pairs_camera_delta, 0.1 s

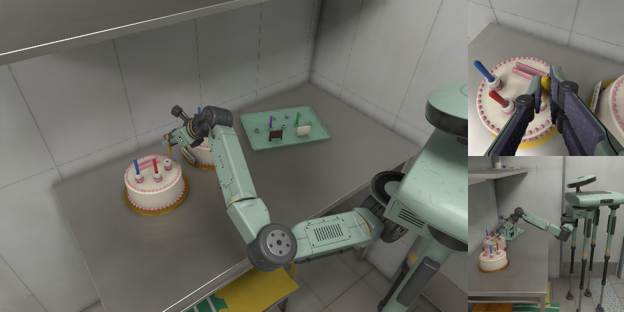R -210 -48 1091, -66 20 72, 52 -57 64, 8. Base. Camera 897, 0 -75 -67

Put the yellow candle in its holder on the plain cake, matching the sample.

position x=-15 y=+11 z=+6 rotation rx=+0.1 ry=-0.4 rz=+0.2 grip=-8 | base forward=+0 left=+0 turn_left=+0.0
